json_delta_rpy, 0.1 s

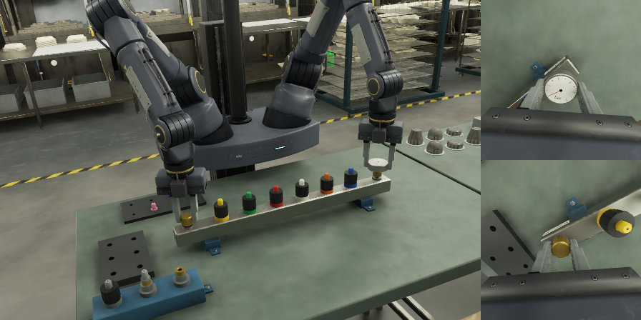R 420 -304 914, -1 0 -100, 40 92 0, 29. L 419 246 934, 0 -1 -100, 70 71 0, 52. Base. Camera 1267 -440 1437, -86 29 -41, 34 94 -7

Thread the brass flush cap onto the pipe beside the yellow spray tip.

{"right": {"rotation": {"roll": 0.0, "pitch": -0.2, "yaw": -11.8}, "grip": 0.17}, "left": {"position": {"x": 0.1, "y": 0.5, "z": 0.0}, "rotation": {"roll": 0.0, "pitch": 0.0, "yaw": -11.6}, "grip": 0.38}}
